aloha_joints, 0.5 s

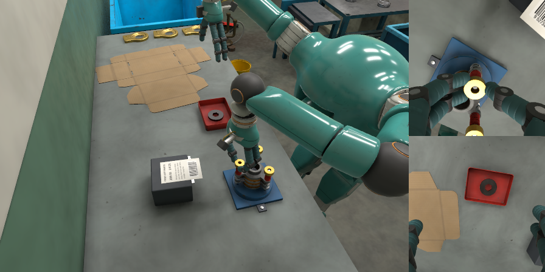R joints 150 87 -85 107 126 -109 -33, 400 -259 272, 0 0 -100, 0 100 0, 126, tips 0 -75 146, 12 74 147, -12 74 147. L joints 125 59 -75 101 -73 95 -2, 489 104 124, 0 0 -100, 29 -96 0, 16, tips 0 17 145, 12 -16 146, -12 -17 145. Torso joints 385. Base. Camera 778 530 715, -29 -66 -70, -91 42 -1
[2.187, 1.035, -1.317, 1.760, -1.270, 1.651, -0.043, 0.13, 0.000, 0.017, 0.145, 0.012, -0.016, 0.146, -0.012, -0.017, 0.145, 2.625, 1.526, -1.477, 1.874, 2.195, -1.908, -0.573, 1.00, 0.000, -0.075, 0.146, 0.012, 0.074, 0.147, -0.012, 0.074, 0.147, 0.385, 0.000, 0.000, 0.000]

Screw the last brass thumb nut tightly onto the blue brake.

[2.116, 1.020, -1.214, 1.771, -1.314, 1.715, -1.188, 0.01, 0.000, -0.004, 0.136, 0.012, 0.001, 0.139, -0.012, -0.001, 0.140, 2.627, 1.526, -1.477, 1.874, 2.196, -1.909, -0.572, 1.00, 0.000, -0.075, 0.146, 0.012, 0.074, 0.147, -0.012, 0.074, 0.147, 0.385, 0.000, 0.000, 0.000]
